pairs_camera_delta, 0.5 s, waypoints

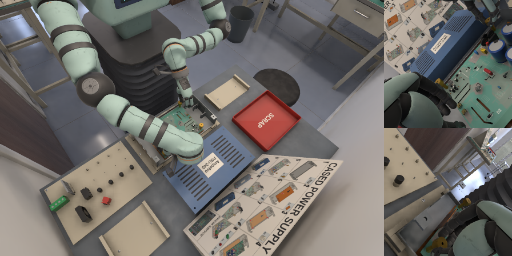R -101 87 721, -8 48 87, -73 -62 27, 12, tips 13 25 105, 17 52 105, 4 48 106. L -33 -101 804, -10 47 87, -58 -74 34, 20, tips 13 -23 105, 18 -55 105, 3 -55 105. Base. Camera 731, 8 -47 -88

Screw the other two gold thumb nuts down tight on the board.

R: position x=-2 y=+0 z=+1 rotation rx=-5.3 ry=+30.5 rz=+56.1 grip=-12 thumb thumb_x=+2 thumb_y=+17 thumb_z=-5 index index_x=+0 index_y=-9 index_z=-2 middle middle_x=+0 middle_y=-3 middle_z=-3 | L: position x=-19 y=-6 z=+28 rotation rx=+0.7 ry=-3.9 rz=-8.5 grip=+1 thumb thumb_x=+0 thumb_y=+1 thumb_z=+0 index index_x=+0 index_y=+0 index_z=+0 middle middle_x=+0 middle_y=+0 middle_z=-1
